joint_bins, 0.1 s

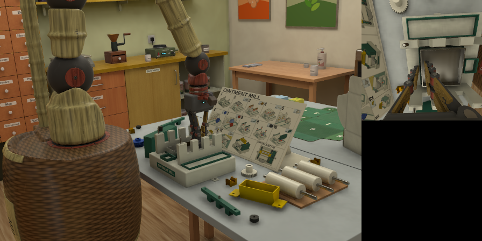R joints 2 4 42 110 1 24 -98, 446 -12 790, 0 1 -100, -100 -9 0, 16. Torso joints 150. Base. Camera -219 -1152 1254, 44 85 -28, 88 -47 -6

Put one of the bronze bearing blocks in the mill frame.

128 128 128 128 128 128 128 39 128 128 128 128
